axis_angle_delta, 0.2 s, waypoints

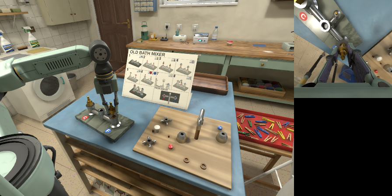R 609 97 126, 0 0 -100, 61 -79 0, 25. Base. Camera 216 -256 508, 76 35 -56, 40 -92 -4

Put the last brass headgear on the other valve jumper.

position: 0.0 0.0 -0.9; rotation: -0.54 -0.40 -0.74 0.2; gripper: 0.0
base: 0.0 0.0 0.0
